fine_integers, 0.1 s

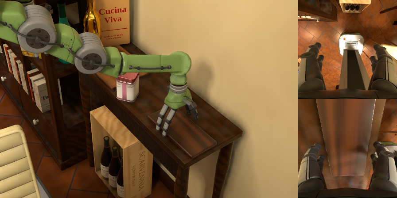R 624 -398 27, 0 -8 -100, -100 -1 0, 126, tips 18 -74 147, 18 74 147, -18 74 147, -18 -74 147. L 308 77 223, 0 0 -100, 0 -100 0, 126, tips 18 74 147, 18 -74 147, -18 -74 147, -18 74 147. Camera -120 -1194 1057, 46 60 -65, 81 -59 3
62363,-39751,2708,21924,-21655,824,12610,1842,-7386,14666,1842,7373,14670,-1842,7373,14670,-1842,-7368,14672,30846,7687,22277,-31395,-1,24,12610,1842,7400,14657,1842,-7407,14654,-1842,-7406,14654,-1842,7408,14653

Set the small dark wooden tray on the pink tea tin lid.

62473,-39781,1646,21893,-21628,974,11884,1842,-6486,14666,1842,6473,14670,-1842,6473,14670,-1842,-6468,14672,30837,7721,22272,-31405,-1,15,12610,1842,7400,14657,1842,-7407,14654,-1842,-7406,14654,-1842,7408,14653
